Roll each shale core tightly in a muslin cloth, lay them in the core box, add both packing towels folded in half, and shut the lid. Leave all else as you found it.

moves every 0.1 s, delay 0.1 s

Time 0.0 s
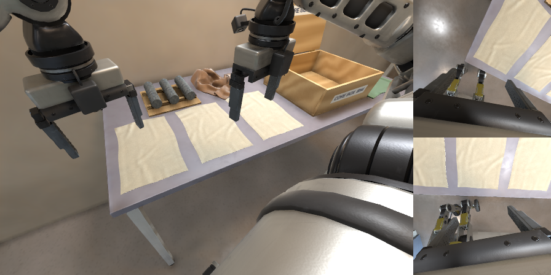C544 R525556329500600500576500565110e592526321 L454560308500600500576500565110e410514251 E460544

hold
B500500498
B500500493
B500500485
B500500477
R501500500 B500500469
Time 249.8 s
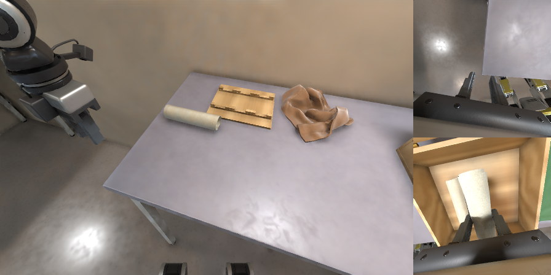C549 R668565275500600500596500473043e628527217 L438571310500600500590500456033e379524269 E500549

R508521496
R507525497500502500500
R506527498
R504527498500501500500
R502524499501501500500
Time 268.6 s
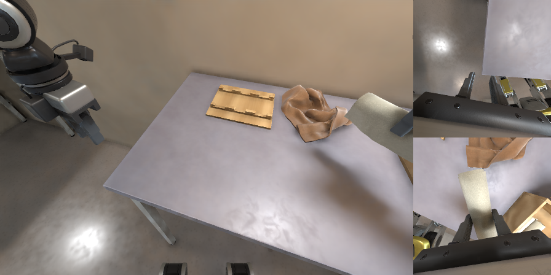C549 R594559307502600500588498548044e628528249 L438571310500600500590500456033e380524269 E500549

hold
hold
hold
hold
hold
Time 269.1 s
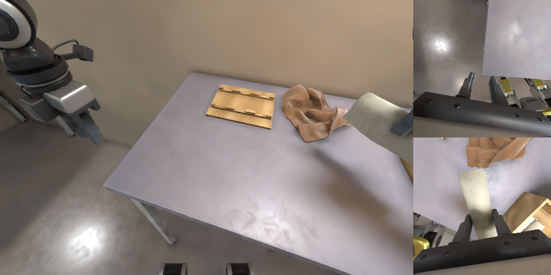C549 R593559307503600500588498548044e628528249 L438571310500600500590500456033e380524269 E500549

R517497491500505500500
R533495483500510499500
R541494479500511499500
R540495480499511499500
R539495480499511499500
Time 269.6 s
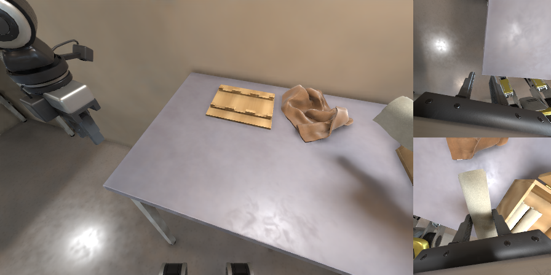C549 R609558299503600500594497534044e630529236 L438571310500600500590500456033e380524269 E500549

R538495480500511499500
R539496481500511499500e500503477
R539497483500511499500e500504481
R538497483500510499500e498504483
R538498483500510498500
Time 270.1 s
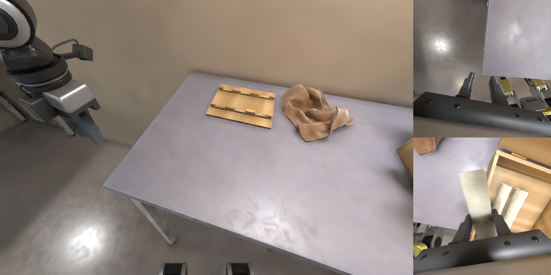C549 R630557289505600499599496515044e629530224 L438571310500600500590500456033e380524269 E500549

R540499483500510497500
R542499484500510497500e497490485 Le500500500
R544500483500509497500e496484485
R544500483500509496500e496484487
R543500483500509496500e498490494
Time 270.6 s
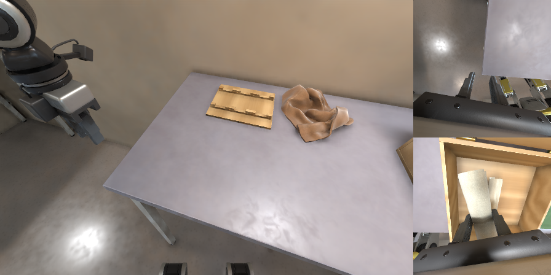C549 R653557280510600498599490497044e628525216 L438571310500600500590500456033e380524269 E500549

R542501484500509497500
R539503485500509497500
R535503486500509497500
R530502488500509496500
R526503490500509496500
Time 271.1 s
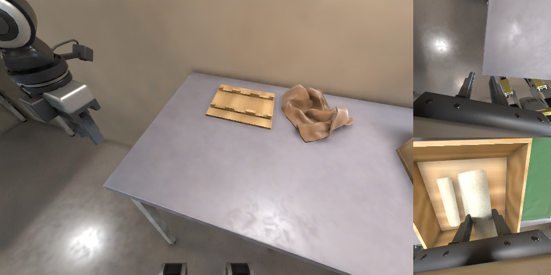C549 R672559273514599496597486482044e628524216 L438571310500600500590500456033e380524269 E500549

R521505493500507497500
R516507494
R513511495500502499500
R513515495500502499500
R512519495500502499500
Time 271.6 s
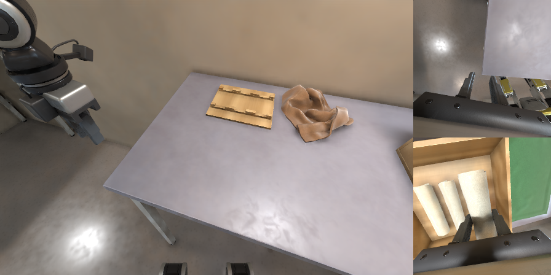C549 R683566269517598494594482472044e628524218 L438571310500600500590500456033e380524269 E500549

R511522496500501499500
R509524496500501498500
R507526497
R505525498500501499500
R503522499500502499500
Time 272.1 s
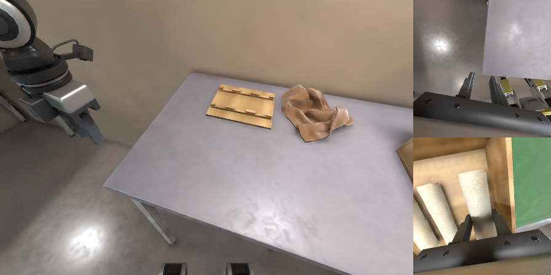C549 R688579267519598494594480471044e628524218 L438571310500600500590500456033e380524269 E500549

R501516500
R500511500
hold
R499500499
hold
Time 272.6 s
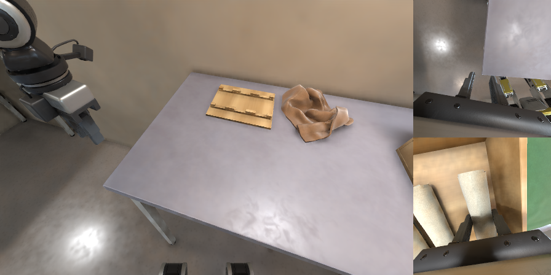C549 R688586267520598494593479469044e628525219 L438571310500600500590500456033e379524269 E500549

hold
hold
hold
R500497501
hold
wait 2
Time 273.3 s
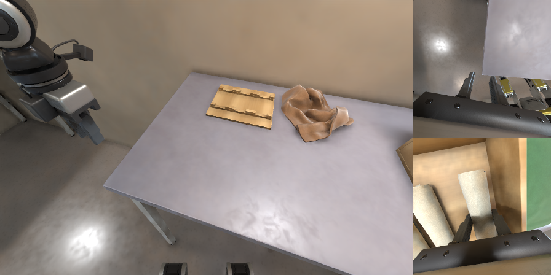C549 R688586267520598494593479469044e628525219 L438571310500600500590500456033e380524269 E500549

R499499500
R499501500
R498503500
R497504500
R496504501
R494504502
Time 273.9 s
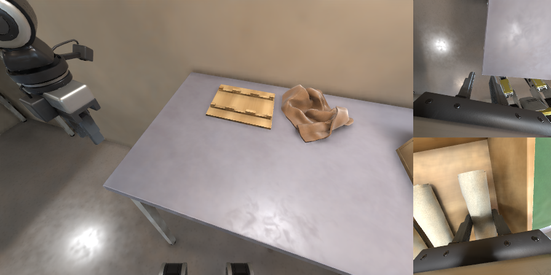C549 R688588268520598494593479469044e628525218 L438571310500600500590500456033e380524269 E500549

R492504502
R491503502
R491503503
R491503503
R492503502
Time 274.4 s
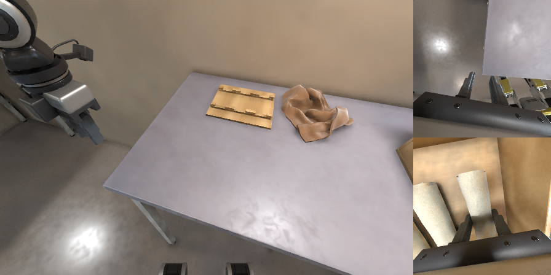C549 R683591269520598494593479469044e628525217 L438571310500600500590500456033e380524269 E500549

R492503502
R493503502
R494502502
R495501502
R496501501
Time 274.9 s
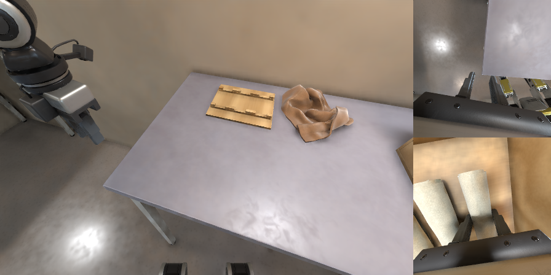C549 R680594270520598494593479469044e628524216 L438571310500600500590500456033e380524269 E500549

hold
hold
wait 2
R500500500500500500506
hold
R500502500500500500510
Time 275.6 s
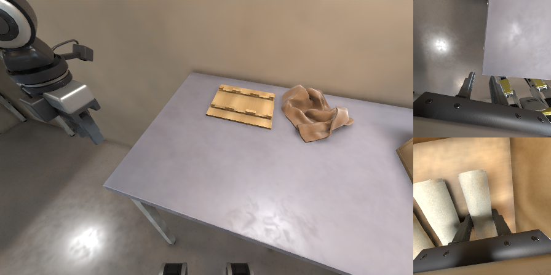C549 R680594270520598494593479469044e628524216 L438571310500600500590500456033e380524269 E500549

hold
hold
hold
hold
R500500500500500500492
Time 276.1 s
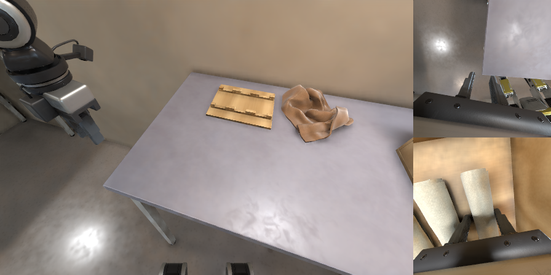C549 R680594270520598494593479469054e628524216 L438571310500600500590500456033e380524269 E500549

hold
hold
hold
hold
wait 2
R500499500500500500505
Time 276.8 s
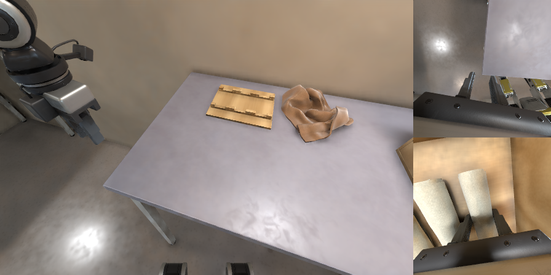C549 R680594270520598494593479469046e628524216 L438571310500600500590500456033e380524269 E500549

hold
hold
hold
hold
hold
hold
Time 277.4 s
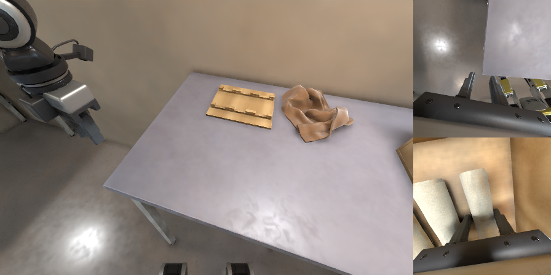C549 R680594270520598494593479469051e628524216 L438571310500600500590500456033e380524269 E500549

hold
R500501500
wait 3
R499498500
R499495500
R498491501
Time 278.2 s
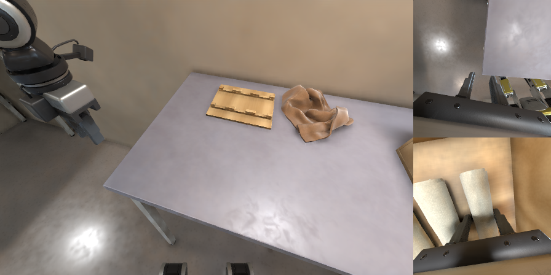C549 R679594270520598494593479469051e628524216 L438571310500600500590500456033e380524269 E500549

R498488501
R497483501e499503495
R496480501e500502497
R495477501500500501500
R495476501
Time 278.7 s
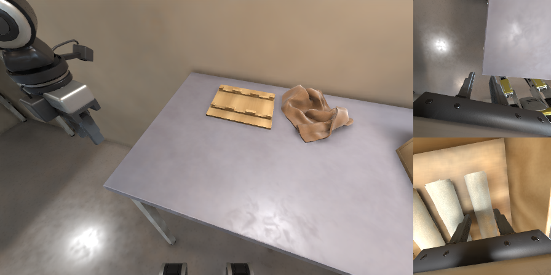C549 R678586271520598494593479469051e627525215 L438571310500600500590500456033e380524269 E500549

R495473502501500502500
R494471503501500503500
R493468502
R493467503500500502500
R494468502501500502500
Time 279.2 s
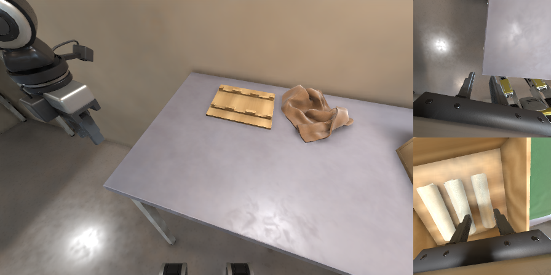C549 R674568272516599495594483469051e627523214 L438571310500600500590500456033e380524269 E500549

R494471502501500502500
R495477501500500502500
R497485501
R499492501
hold
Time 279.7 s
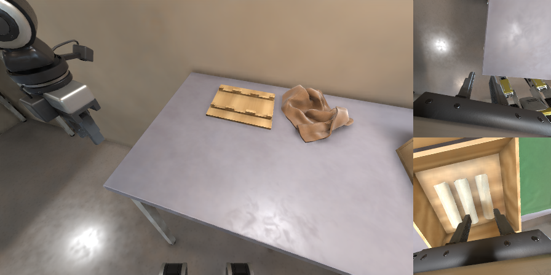C549 R672557273513599496594486469051e628523217 L438571310500600500590500456033e380524269 E500549

hold
hold
R500501501
R499500502 B500500498
R499500502 L501500501 B500500497
R499500502 L502500501500501500500 B500500495
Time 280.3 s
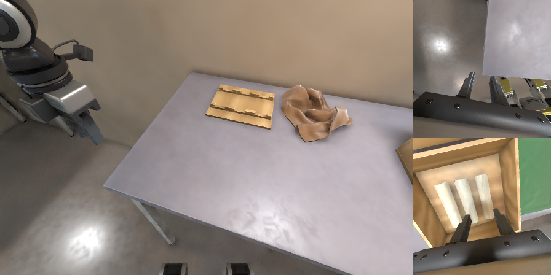C549 R672557273513599495594486469051e628523217 L438571310500600500590500456033e380524269 E500549

R499500504500499500500 L503500502 B501500493
R498500505 L503500502 B501500491
R498500507500499500500 L503500502500501500500 B501500490
R497500509500498500500 L502500501 B500500488
R496500511500498500500 L502500501 B501500486
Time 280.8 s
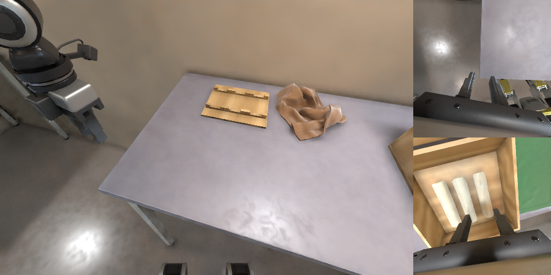C549 R671557276514599496595486471051e628523219 L440571311500600500589500454033e380524270 E500549

R496500512500498500500 L503500502500501500500 B501500485
R495500514500498500500 B501500484
R494500516500497500500 L502500501 B501500483
R493500517501497500500 L502500501 B501500481
R493501518500497500500 L502500502500501500500 B501500480
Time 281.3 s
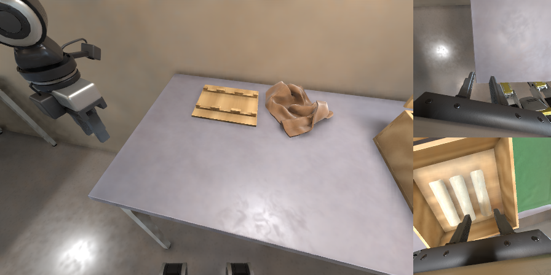C549 R668557284514599496596486475051e629525225 L441571312500600500588500453033e381524271 E500549

R492500519500496500500 L502500501 B501500479
R491500520500496500500 L502500501 B502500478
R490500522500496500500 B502500477
R489501523500496500500 L501500501 B501500477
R489500523500495500500 B501500477
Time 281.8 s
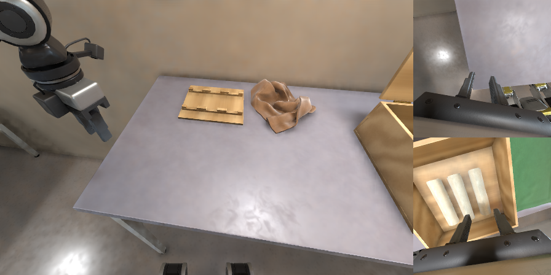C549 R663557295514599497597486482051e630527233 L442571313500600500588500453033e382523272 E500549

R488499523500495500500 L501500500 B501500476
R487500525500496500500 L501500501500501500500 B502500475
R486500524500496500500 B502500475
R486500524500495500500 B502500476
R485500524500495500500 B501500476
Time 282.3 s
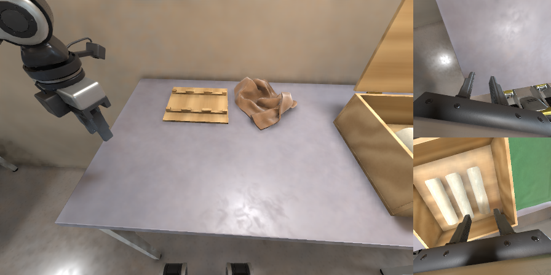C549 R655557309514599499599486491051e629531246 L442571313500600500588500452033e382523274 E500549

R485500524500495500500 B501500476
R485500524500495500500 B501500476
R484500523501495500500 B502500477
R484500522501496500500 B502500478
R484500522500496500500e494500519 L499500499 B501500478
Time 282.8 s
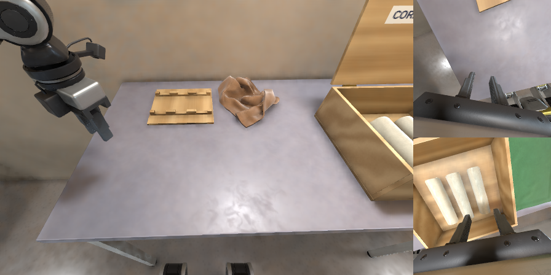C549 R648557320514599500599486500051e626533256 L442571313500600500588500452033e382523272 E500549

R485500521500496500500e494498517 L499500499500499500500 B501500479
R485500519500496500500 L499500499 B501500480
R484501519500496500500 L498500499 B501500482
R485501519500496500500 B501500483
R486500517500496500500 L498500499 B501500484
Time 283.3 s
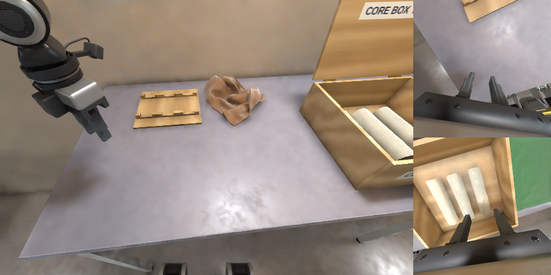C549 R639557331514599501599486507051e623532265 L442571312500600500588500453033e382523272 E500549

R487500515500496500500 L498500499500499500500 B501500485
R487500514500497500500 L498500498 B501500487
R488499513500497500500 L498500498 B501500488
R489500511500497500500 L498500499500499500500 B501500490
R491500510 L498500499 B501500492
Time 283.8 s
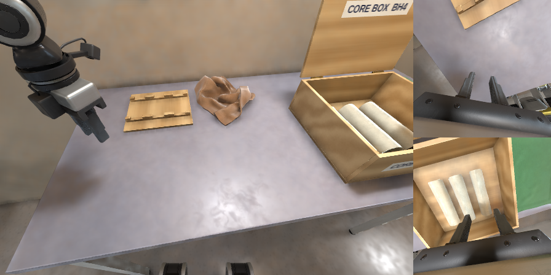C549 R632557339514599502598486514051e618532273 L440571312500600500589500454033e381524272 E500549

R492500509500498500500 L498500498 B500500493
R493500508500498500500 L497500498 B500500495
R494500506 L497500498500499500500 B500500497
R495500505500499500500 L497500498
R496500504 L498500499500499500500
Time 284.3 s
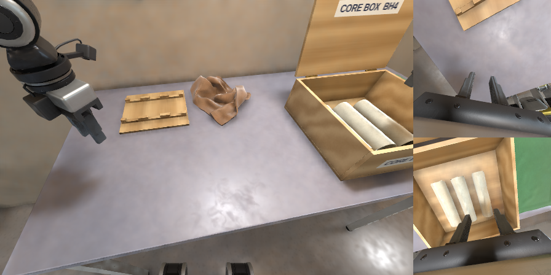C549 R628557343514599502598486517051e616532276 L439571311500600500589500455033e380524270 E500549

R497500502500499500500 L498500499
R498500502 L498500499
hold
hold
hold
R497500500500498500500
